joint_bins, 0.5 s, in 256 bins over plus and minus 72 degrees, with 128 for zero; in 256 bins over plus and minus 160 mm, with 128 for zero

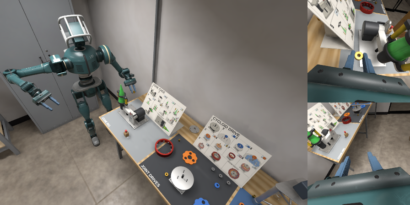R joints 101 102 -95 122 -73 43 -20, 434 -353 299, 67 46 -58, 56 -83 0, 53. L joints -4 29 6 136 -154 79 12, 444 292 166, 76 -6 -64, -9 -100 0, 23. Torso joints 484. Base. Camera 1470 -276 1088, -58 46 -67, 59 81 5

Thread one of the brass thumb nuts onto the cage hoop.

128 128 128 128 128 128 128 122 128 128 128 128 128 128 128 31 128 132 86 142
